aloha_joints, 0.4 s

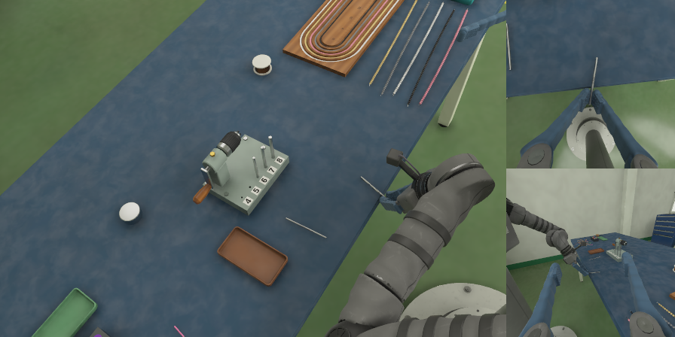R joints -15 28 33 128 -92 97 -90, 355 -243 231, 33 94 -7, 94 -32 9, 124. L joints 52 29 -86 130 66 -116 -63, 403 30 7, 45 -12 -88, -26 -96 0, 3. Camera 280 534 918, 40 -38 -83, -81 -57 -12
[0.911, 0.509, -1.506, 2.275, 1.146, -2.023, -1.096, 0.03, -0.258, 0.493, 0.572, 2.239, -1.600, 1.692, -1.567, 1.00]

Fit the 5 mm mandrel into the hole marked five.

[0.957, 0.537, -1.421, 2.295, 1.245, -2.067, -0.968, 0.00, -0.258, 0.493, 0.573, 2.240, -1.600, 1.692, -1.567, 1.00]
